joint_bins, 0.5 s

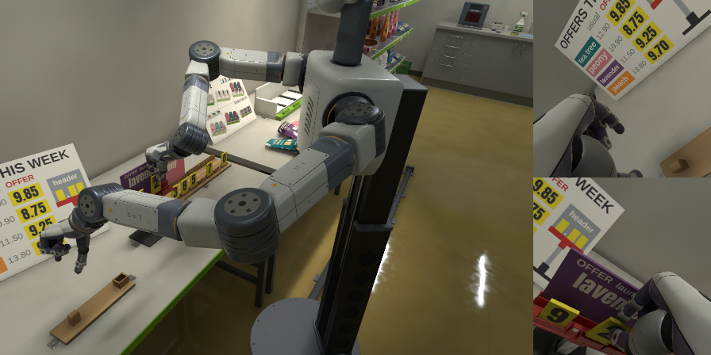R joints 92 12 -115 100 52 -100 135, 552 -76 221, 15 -14 -98, 72 -66 20, 0, tips 15 38 124, 16 53 125, 6 45 63, -10 42 56, -22 42 51. L joints 74 43 -87 76 63 -41 3, 706 251 192, 17 20 -97, -82 57 -2, 32, tips 15 -14 124, 15 -79 125, 6 -43 74, -10 -40 66, -21 -39 60. Torso joints 798. Base. Camera 382 920 831, -14 -84 -52, -99 12 8

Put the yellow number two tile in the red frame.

127 128 127 127 125 129 127 0 128 128 128 128 128 128 128 128 128 128 128 128 128 128 128 128 128 128 128 128 128 128 85 128 128 128 128 128 128 128 128 128 128 128 128 128 128 128 128 128 128 128
